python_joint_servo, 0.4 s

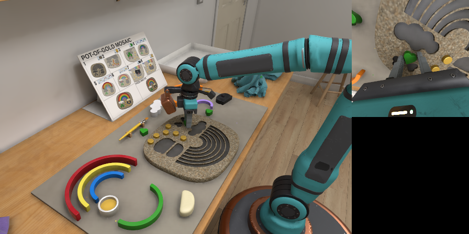R joints -24 -12 122 0 71 -31, 472 185 45, -1 0 -100, -82 57 1, 36. Camera -124 783 645, 61 -55 -57, -65 -76 2
arm.servo_j([-0.420, -0.213, 2.125, 0.007, 1.232, -0.546])
arm.gripper.move(0.036)

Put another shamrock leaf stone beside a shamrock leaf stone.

arm.servo_j([-0.323, -0.245, 2.098, 0.007, 1.290, -0.466])
